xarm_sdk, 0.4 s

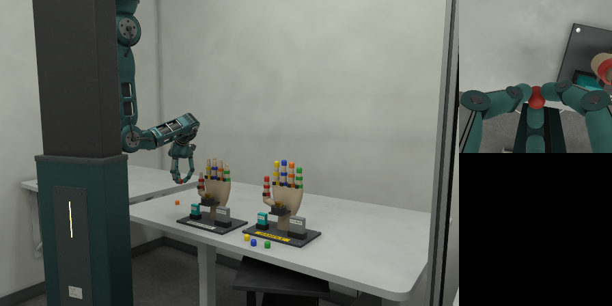R 365 -54 151, 1 4 -100, -61 -79 -4, 13, tips 0 -13 152, 13 8 152, -14 8 152. Base. Camera -947 -744 459, 93 34 -14, 34 -94 0
arm.set_servo_cartesian([365.4, -54.0, 150.7, -177.8, 1.1, -37.5])
arm.set_gripper_position(75)
arm.move_thumb(0.0, -13.2, 152.1)
arm.move_index(13.3, 7.7, 152.0)
arm.move_middle(-13.9, 8.0, 152.0)
base.move(0.0, 0.0, 0.0)

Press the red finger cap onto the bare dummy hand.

arm.set_servo_cartesian([379.6, -118.5, 219.2, -179.2, 0.7, -41.2])
arm.set_gripper_position(3)
arm.move_thumb(0.0, -3.3, 147.1)
arm.move_index(0.1, 0.1, 144.7)
arm.move_middle(0.1, 0.6, 144.7)
base.move(-0.1, 0.0, 0.0)
